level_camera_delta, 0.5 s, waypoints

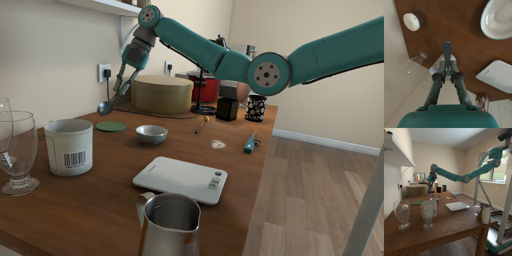R -214 152 778, -37 90 -22, 92 38 -1, 9. Camera 351, 3 32 95, 100 -9 0

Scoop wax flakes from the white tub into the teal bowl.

R445466407531511517491
